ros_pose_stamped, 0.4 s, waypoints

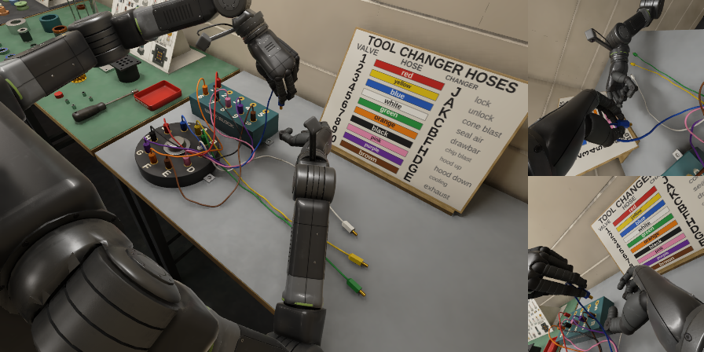R 535 -75 162, 29 92 -25, 94 -32 -8, 22, tips 17 21 106, 17 72 108, 6 44 74, -10 40 66, -21 39 60. L 551 -19 218, 33 -8 -94, 24 97 0, 7, tips 15 -33 124, 25 -57 126, 7 -55 126, -10 -42 56, -22 -41 51. Base. Camera 17 -406 645, 53 43 -73, 64 -77 0
right_pose: {position: {x: 0.5349, y: -0.0751, z: 0.1618}, orientation: {x: -0.656, y: -0.442, z: -0.478, w: 0.382}}
right_gripper: {position: 0.0218}
right_thumb: {thumb_x: 0.0168, thumb_y: 0.0212, thumb_z: 0.1063}
right_index: {index_x: 0.0168, index_y: 0.0721, index_z: 0.1077}
right_middle: {middle_x: 0.0064, middle_y: 0.0438, middle_z: 0.0743}
right_ring: {ring_x: -0.0099, ring_y: 0.0401, ring_z: 0.0662}
right_little: {little_x: -0.0214, little_y: 0.0387, little_z: 0.0598}
left_pose: {position: {x: 0.5511, y: -0.0194, z: 0.2182}, orientation: {x: 0.119, y: 0.978, z: -0.022, w: 0.173}}
left_gripper: {position: 0.0073}
left_thumb: {thumb_x: 0.0153, thumb_y: -0.0334, thumb_z: 0.1243}
left_index: {index_x: 0.0247, index_y: -0.0567, index_z: 0.1256}
left_middle: {middle_x: 0.0068, middle_y: -0.0547, middle_z: 0.1257}
left_ring: {ring_x: -0.0099, ring_y: -0.0420, ring_z: 0.0563}
left_little: {little_x: -0.0216, little_y: -0.0412, little_z: 0.0508}
base: {forward: 0.0000, left: 0.0000, turn_left: 0.000}

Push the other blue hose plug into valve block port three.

right_pose: {position: {x: 0.5224, y: -0.1274, z: 0.1410}, orientation: {x: -0.715, y: -0.500, z: -0.382, w: 0.305}}
right_gripper: {position: 0.0161}
right_thumb: {thumb_x: 0.0169, thumb_y: 0.0250, thumb_z: 0.1058}
right_index: {index_x: 0.0168, index_y: 0.0682, index_z: 0.1072}
right_middle: {middle_x: 0.0064, middle_y: 0.0438, middle_z: 0.0744}
right_ring: {ring_x: -0.0099, ring_y: 0.0401, ring_z: 0.0659}
right_little: {little_x: -0.0210, little_y: 0.0392, little_z: 0.0595}
left_pose: {position: {x: 0.5765, y: 0.0419, z: 0.2099}, orientation: {x: -0.021, y: 0.985, z: 0.001, w: 0.174}}
left_gripper: {position: 0.0000}
left_thumb: {thumb_x: 0.0163, thumb_y: -0.0507, thumb_z: 0.1185}
left_index: {index_x: 0.0221, index_y: -0.0487, index_z: 0.1225}
left_middle: {middle_x: 0.0053, middle_y: -0.0463, middle_z: 0.1217}
left_ring: {ring_x: -0.0094, ring_y: -0.0408, ring_z: 0.0573}
left_little: {little_x: -0.0213, little_y: -0.0412, little_z: 0.0507}
base: {forward: 0.0002, left: -0.0001, turn_left: 0.000}
